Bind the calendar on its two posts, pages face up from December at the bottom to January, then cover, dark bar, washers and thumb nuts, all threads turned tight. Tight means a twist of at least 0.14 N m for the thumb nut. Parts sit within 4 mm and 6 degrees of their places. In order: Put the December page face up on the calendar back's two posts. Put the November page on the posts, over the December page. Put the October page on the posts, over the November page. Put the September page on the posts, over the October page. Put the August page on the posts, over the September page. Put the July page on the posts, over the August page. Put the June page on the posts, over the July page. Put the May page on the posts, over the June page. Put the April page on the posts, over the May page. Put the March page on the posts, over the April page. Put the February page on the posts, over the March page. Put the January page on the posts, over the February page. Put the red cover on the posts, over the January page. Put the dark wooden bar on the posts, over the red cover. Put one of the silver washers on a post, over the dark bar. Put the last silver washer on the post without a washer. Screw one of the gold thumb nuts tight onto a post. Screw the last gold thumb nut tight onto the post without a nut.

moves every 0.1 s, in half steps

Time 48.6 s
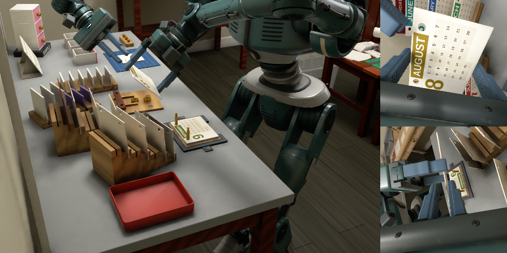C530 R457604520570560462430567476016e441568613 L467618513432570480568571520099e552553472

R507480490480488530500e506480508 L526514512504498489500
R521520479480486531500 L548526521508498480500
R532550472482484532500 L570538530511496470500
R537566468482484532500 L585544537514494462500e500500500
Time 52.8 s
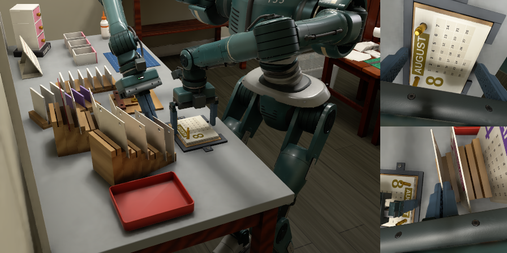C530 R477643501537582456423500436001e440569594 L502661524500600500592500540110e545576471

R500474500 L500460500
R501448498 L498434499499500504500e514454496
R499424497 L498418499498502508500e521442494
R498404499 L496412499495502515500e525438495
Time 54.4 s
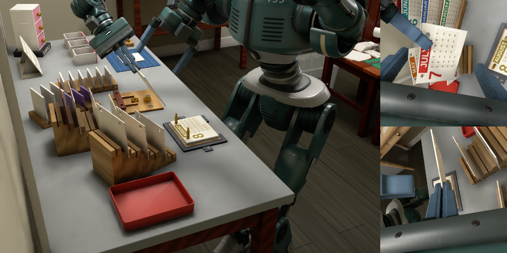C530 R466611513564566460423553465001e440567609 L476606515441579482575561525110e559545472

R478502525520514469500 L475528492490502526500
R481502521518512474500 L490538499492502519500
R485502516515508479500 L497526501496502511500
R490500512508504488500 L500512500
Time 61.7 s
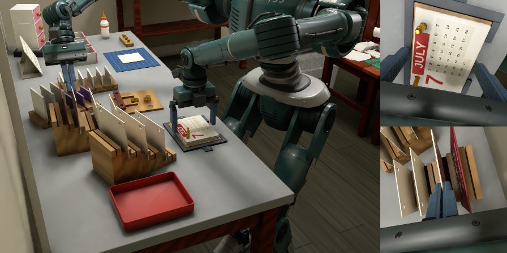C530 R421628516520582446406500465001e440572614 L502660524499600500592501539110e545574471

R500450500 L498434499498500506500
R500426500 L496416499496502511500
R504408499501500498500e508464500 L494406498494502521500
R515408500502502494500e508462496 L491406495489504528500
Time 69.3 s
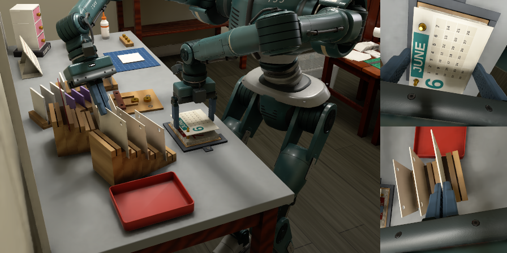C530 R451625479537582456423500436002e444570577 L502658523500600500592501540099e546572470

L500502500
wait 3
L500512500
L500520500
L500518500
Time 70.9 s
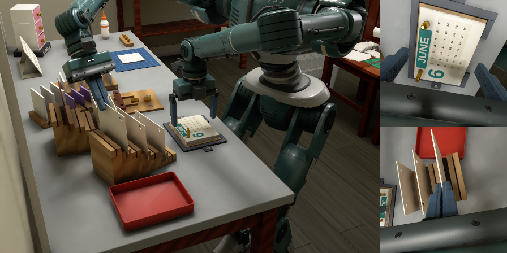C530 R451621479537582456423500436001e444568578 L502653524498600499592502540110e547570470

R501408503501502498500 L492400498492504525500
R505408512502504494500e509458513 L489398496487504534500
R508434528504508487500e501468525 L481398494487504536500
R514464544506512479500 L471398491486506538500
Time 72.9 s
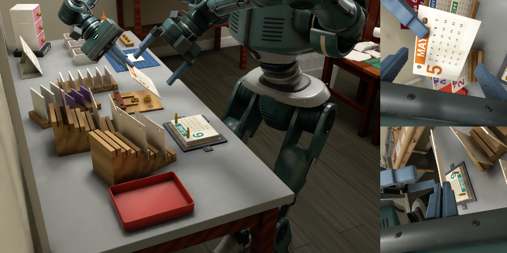C530 R462611517572558462433571479001e440571611 L474612514432571479568571520110e556548472

L488508498
L476518495
L468526494
L467528492
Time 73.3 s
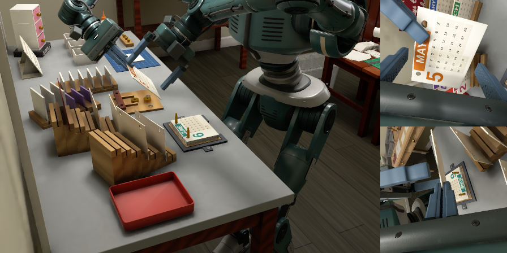C530 R462611517572558462433571479001e440571611 L469616513433571479568571521110e554550472

L476522495
L489510496
L498504499
hold
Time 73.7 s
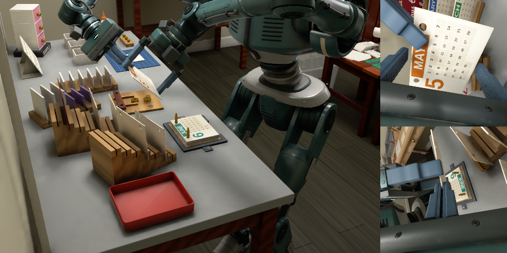C530 R462611517572558462433571479001e440571611 L467618513432571479568571520110e552553473

hold
L500500500500502500485
hold
L500500500500500500500
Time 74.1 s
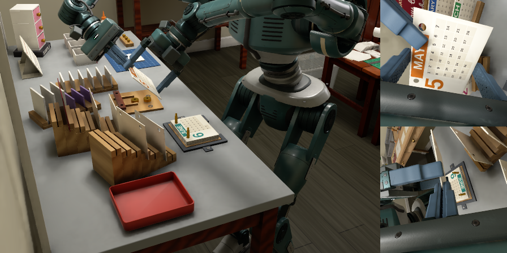C530 R462611517572558462433571479001e440571611 L467618513432571480568571520100e552553472

hold
hold
L500500500500500500494
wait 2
R500500500500500500515
hold
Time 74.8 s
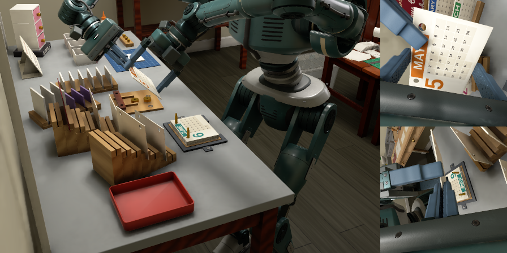C530 R462611517572558462433571479007e440571611 L467618513432571479568571520099e552553473

hold
hold
R490492505
R475480513e503488505
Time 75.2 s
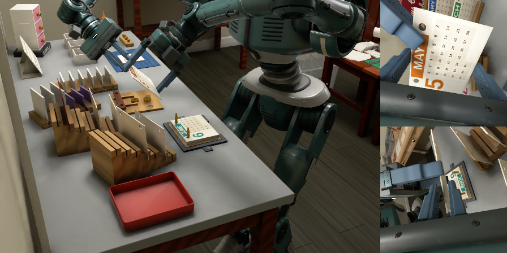C530 R461610518572558463433571479016e440571611 L467618513432571479568571520099e552553473

R468462515496498507500
R473444513489494515500
R484448499484490524500 L510504503501498496500
R493470481480488530500 L526514510504498489500
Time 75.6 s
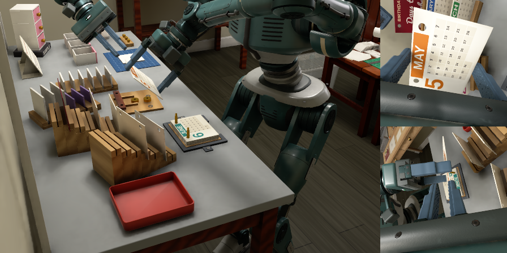C530 R456601519567563461426560470016e441567613 L468619513434572479569569521099e552553473

R500500460480486531500 L550526522508498480500
R502528446482486532500 L570538530513496471500e504494499
R502544438484484533500 L583544536515496465500e503498499
R502550438484484533500 L589546538514494462500
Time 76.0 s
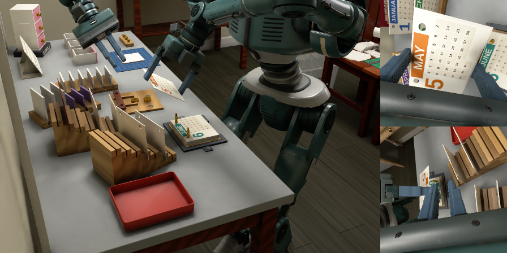C530 R456605509557571459419540457016e441565606 L481626519448584484579554527099e552552472

R501548435484482533500 L591546538514494460500
R501548435484482533500 L591546538514494460500
R501550442486482533500e505498451 L583550536514494460500
R502556454487482534500e504500459 L572556531514494462500
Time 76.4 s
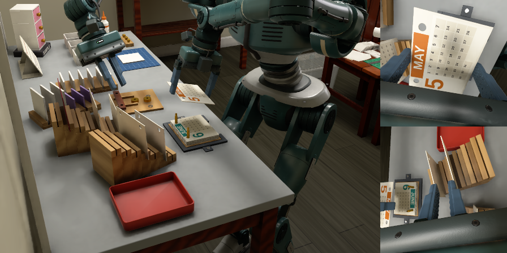C530 R457616496545578457419515443016e441566595 L499636527474596492590527535099e551556472

R499548470489486528500e503502471 L552564522511494464500
R498536487493490517500 L529572513511496466500
R499518497498496508500 L513562506508496473500
L504536501504498487500
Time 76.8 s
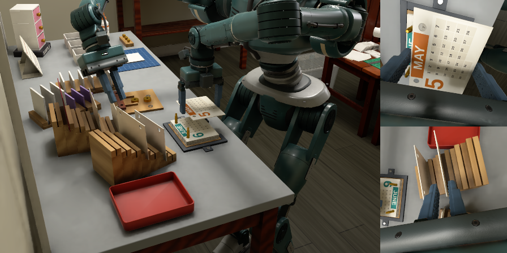C530 R457623492537582456423500436016e441566591 L507650530499600499592501540099e546566472

L500512500501498496500
L500502500
hold
hold
R507516492 L490504486
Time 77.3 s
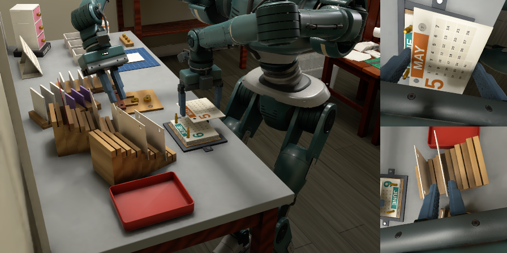C530 R457623493537582456423500436016e441566591 L507651530500600500591501540099e545568472

R514534483 L481510473
R519544479 L477512468
R520540481 L481510473
R514526488 L488508486
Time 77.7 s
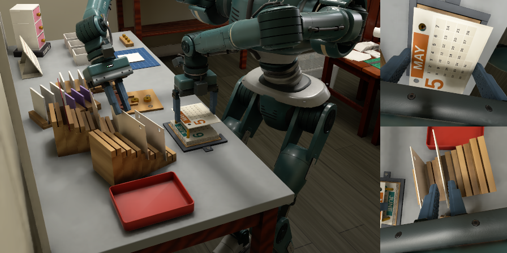C530 R460631489537582456423500436016e441569587 L503653524500600500591500541099e546570470

R508514494500500500484 L497512495
L500518500
L500522500
L500518500
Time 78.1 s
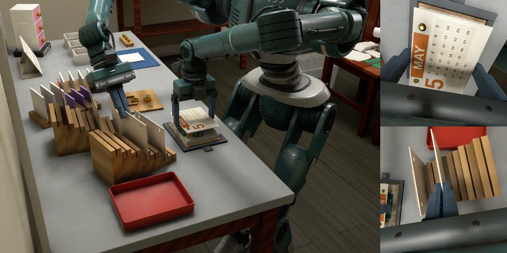C530 R461633488537582456423501436002e441570586 L502656524500600500591501540099e546572470

L500510500
hold
hold
L500500500
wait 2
L500510500
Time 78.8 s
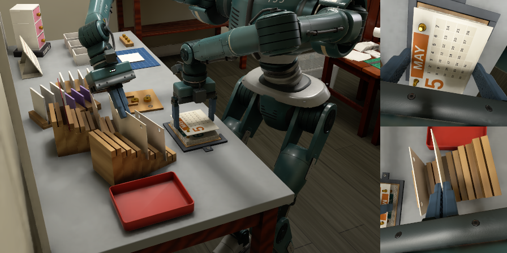C530 R461632488537582456423501436001e441570586 L502658524500600499591501540099e546572471

L500520500500502500511
L500516500
L500506500
hold
R500498500 L500498500
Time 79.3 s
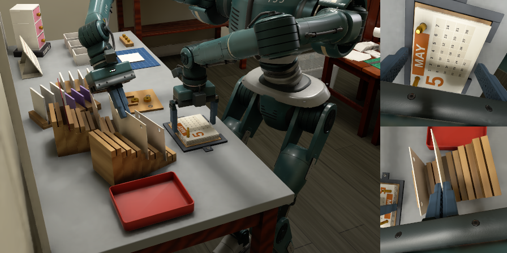C530 R461632488537582456423501436001e441570586 L502660524500600499592501540110e545574471

R500490500 L500480500
R500476500 L500460500
R500450500 L498438499498500506500
R500426500 L496422499496500511500e520442498
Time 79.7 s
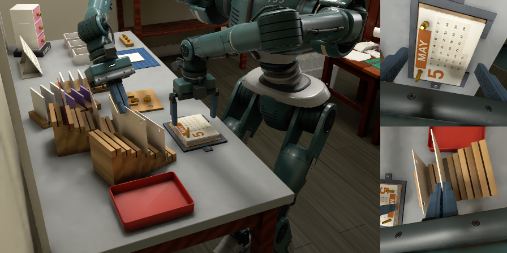C530 R461627488537582456423501436001e442568587 L502653524498600499592502540110e547570470

R501408503499502497500 L496416499494502519500
R501406509502504494500e508460515 L492418498492504525500
R500430521504506487500e504474522 L487424496489504528500
R500456534506512479500 L481426494489504528500
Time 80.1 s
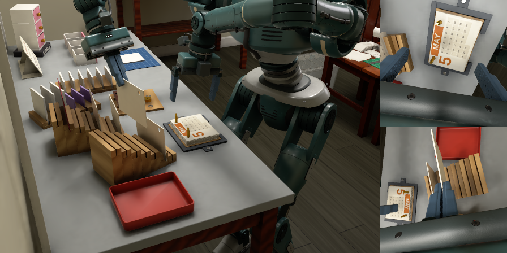C530 R461610490539581456421505438001e443561590 L500636523481598494591520537110e552557470

R500482546511516472500 L471432491489504528500
R501492551512518468500 L460436488491504529500
R502500553514518467500 L449442482491504529500
R502500555516518467500 L441448480489506528500
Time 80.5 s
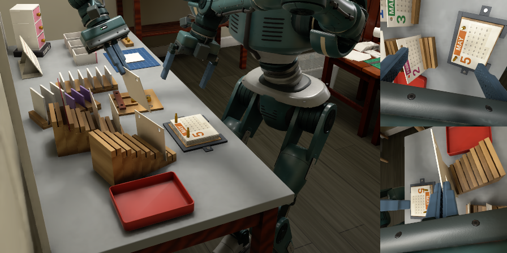C530 R461607499549576457418523448001e441563599 L494624521464593489587538533110e557550470

R502500555516516467500 L436448478489504530500
R502500555516516467500 L436448478489504530500
R501500552519514466500 L438452479489504528500
R501502551521514467500 L441462480489504528500
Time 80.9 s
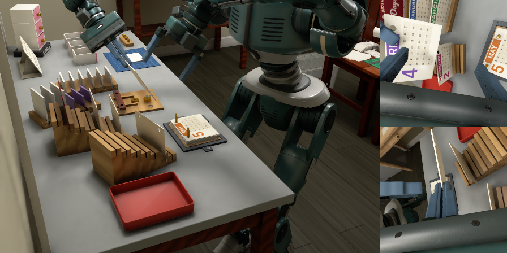C530 R462607512563567459422551464001e440567609 L480611516443580482576559526110e558547471

R501514536520514469500e500512521 L460492488490502524500e494498506
R504524522519512472500 L483516495492502519500
R501522509514506481500 L496518499
R501514503507502490500 L500510500499500504500
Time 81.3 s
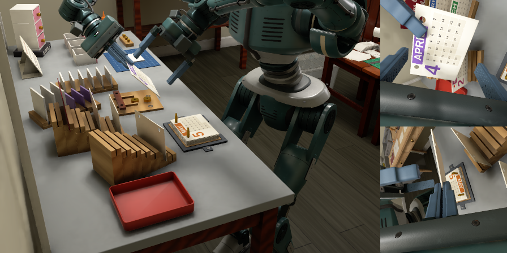C530 R462610517571559462431568477001e440570611 L474612514433571479568570521110e557548472

R500506500
hold
R500500500
hold
L498500499
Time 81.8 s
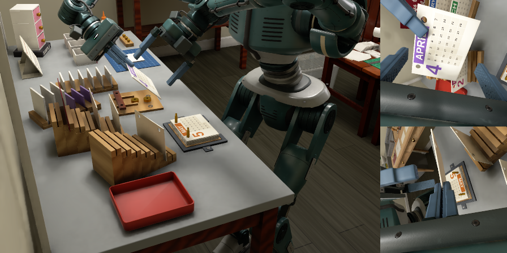C530 R462611517572558462433571479001e440570611 L474612514433571479568571521110e556548472

L488508498500502500500
L476516497
L466524494
L467526492498500499500
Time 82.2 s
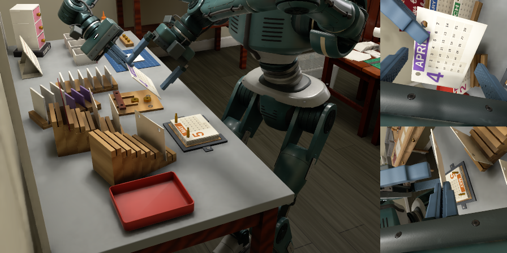C530 R462611517572558462432571479001e440570611 L469616513433571479568571520110e554550472

L476522495
L489510496
L496504499
hold
hold
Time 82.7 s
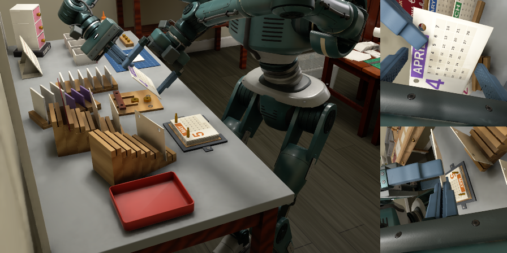C530 R462611517572558462432571479001e440570611 L467618513433571479568571520110e551553473

L500500500500500500485
hold
hold
hold
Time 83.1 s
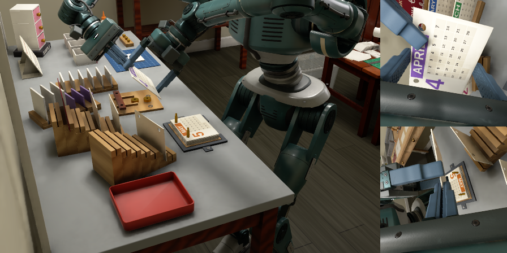C530 R462611517572558462432571479001e440570611 L467618513433571479568571520100e551553473

hold
L500500500500500500494
hold
hold
R500500500500502500515
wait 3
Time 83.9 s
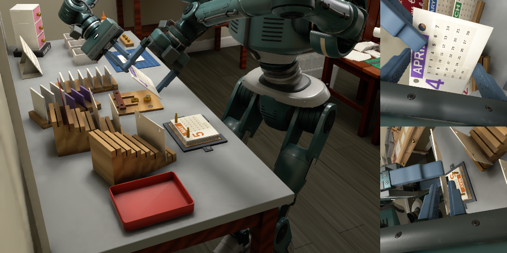C530 R462611517572558462432571479016e440570611 L467618513433571479568571520099e551553473

R491492503
R475480513
R468462515498500506500
R471444512493500517500
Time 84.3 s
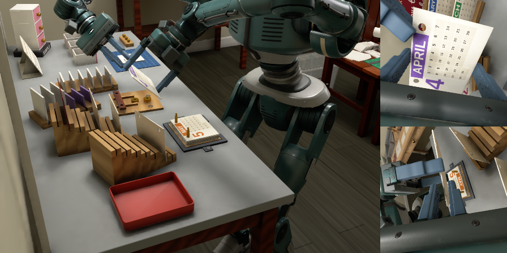C530 R458607519571559462431570479016e440569613 L467618513433571479568571520099e551553473

R478452510487500527500 L510504503501500496500
R481486515485500535500 L526514510505498489500
R477530520484498537500 L548528521508498480500
R473560525484498537500e509510547 L568542531513496471500
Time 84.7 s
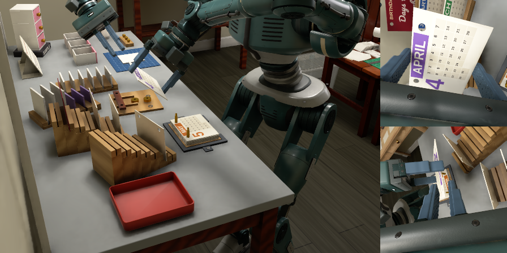C530 R453604522557569455418550473016e442567620 L472621515438576481573565523099e552553472

R470578528486498538500 L579548535515496465500
R470580530488498538500 L585550537514494462500e496506501
R470582530490496539500 L587550537514494462500e493510502
R470580530492496539500 L585550537514494460500e490518499
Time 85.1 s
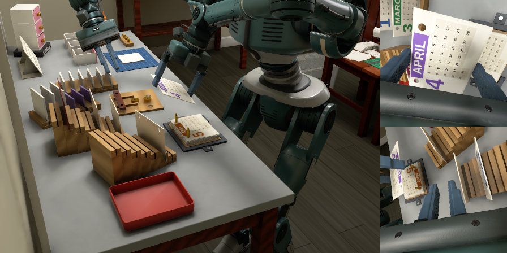C530 R448618527540577450409526468016e444572629 L487630521457589486584545530099e551554472

R476574524493496536500 L583550536514494460500e488524498
R484562512495498530500 L576552532514494462500
R492544504498498520500 L561560525513494464500
R497520501499500510500 L537568516511494466500
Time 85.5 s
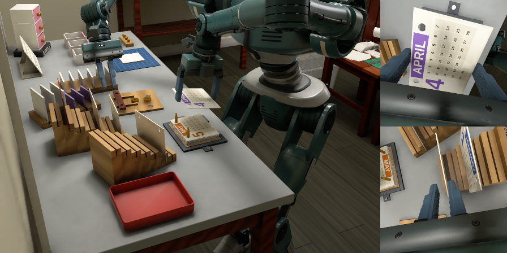C530 R443633531521582447406501465016e445575634 L504643529487599496591514538099e548561472

L517558507508496473500
L505534504505498485500
L500512500
hold
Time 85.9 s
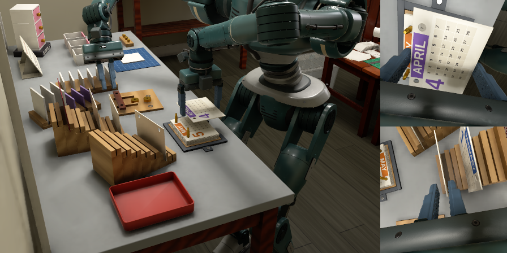C530 R443634531520582446406500465016e445575634 L507651530500600500592500540099e545568472

L500500500
hold
hold
R504516489 L490504486
R508534480 L481508473
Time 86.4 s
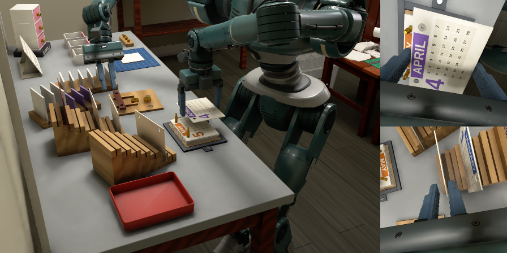C530 R443634531520582446406500465016e445575633 L506651529499600500592501540099e545568472

R512544474 L479510466
R511540476 L482510471
R509526484 L488510484
R505514491500500500484 L495512494500502500500
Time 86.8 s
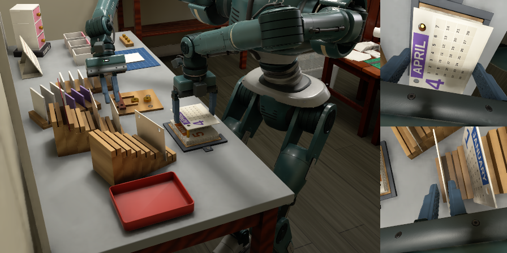C530 R446642526520582446406500465016e443576628 L502653524500600500592500540099e547570470

L498518499
L499522502
L500518500
L500510500
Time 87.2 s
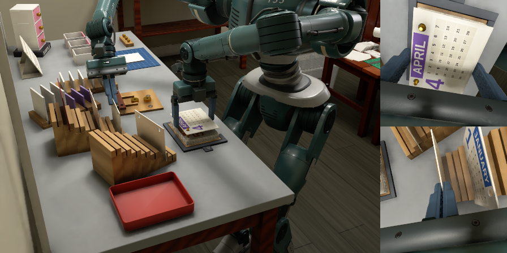C530 R446643526520582447406500465002e442576627 L502657524500600500592500539099e546572470

L500504500
hold
hold
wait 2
L500508500
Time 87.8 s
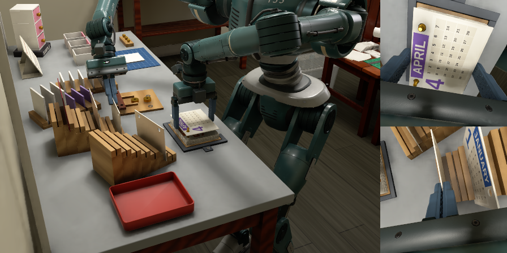C530 R446643526520582447406500465001e442576627 L502658524500600500592500539099e546573470

L500516500500500500511
L500514500
hold
hold
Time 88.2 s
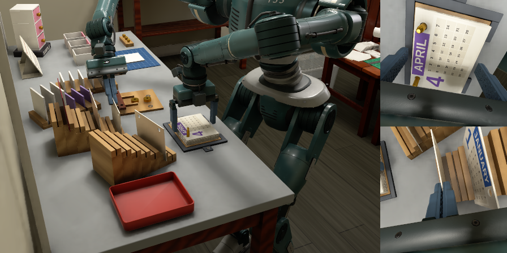C530 R446643526520582447406500465001e442576627 L502660524500600500592500539110e545574471

R500498500 L500496500
R500490500 L500480500
R500476500 L500460500
R500450500e505480510 L498438499498500506500
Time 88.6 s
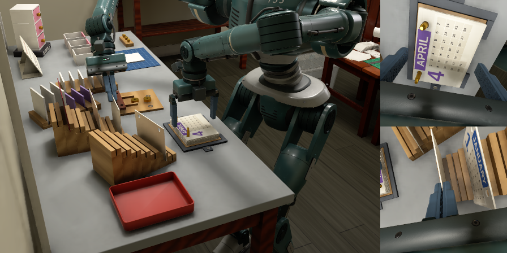C530 R446639526520582447406500465001e443575628 L502654524499600500592501540110e546572470

R500426500 L496422499494502513500
R501404498 L494418498494504521500e526436498
R503394499501500498500 L493420496492504527500
R508400494500500492500 L487424494491504529500
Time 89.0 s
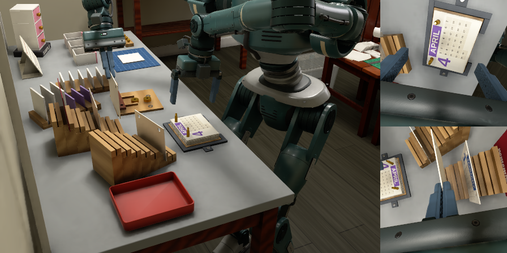C530 R446622526520582447406500465001e444570630 L501640523486599496592515537110e551560469

R516416490500502485500 L481428494491504529500
R524440484503502476500 L469434491490504526500
R532456478505502470500 L460438488489504528500
R537468474509502465500 L448442484489504528500
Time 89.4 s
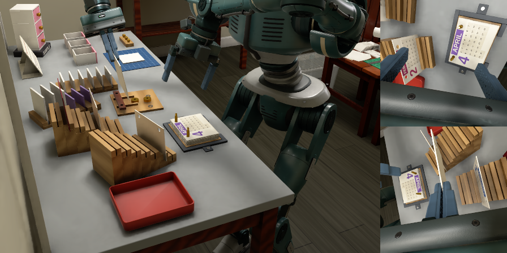C530 R452607522534579449408519467001e444567626 L494624521463592488587538532110e556551470

R539476474510504461500 L443446480489504528500
R539484476512504462500e493490462 L438448479489504528500
R534490479512502462500e493494462 L436450478489504528500
R528504485514502462500 L438454479489504530500
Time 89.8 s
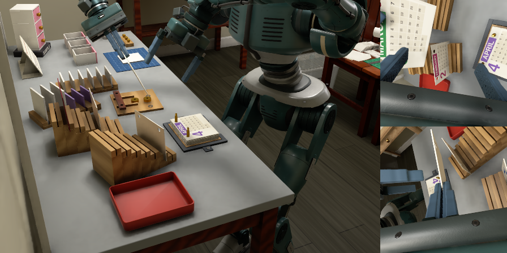C530 R459604517554571454416546472001e442565618 L481613517445582483578557526110e558547471

R519518493514502462500 L443464480489502528500
R513528498515500465500 L460492488490502524500
R506532500513500471500 L481516494494502519500e491508501
R504526501509500478500 L496520499496502511500
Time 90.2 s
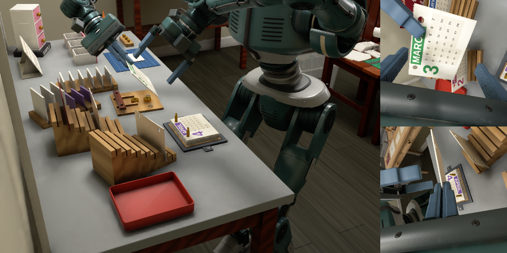C530 R462610517569560461429567478001e440569612 L474612514433571479568570521110e557548471

R501518503507500485500
hold
L500500500
hold
hold
